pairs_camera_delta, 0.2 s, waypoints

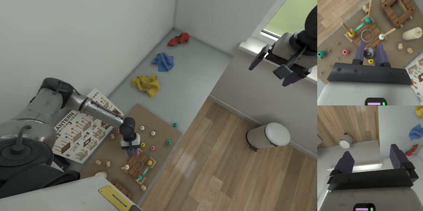R 345 -104 412, 0 38 93, -83 -52 21, 94. L -141 259 738, 7 90 44, -100 9 -3, 28. Base. Camera 1790, 0 -38 -92

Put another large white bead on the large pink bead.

R: position x=+0 y=+0 z=+0 | L: position x=+0 y=+8 z=+18 grip=-8 | base forward=+0 left=+0 turn_left=+0.0
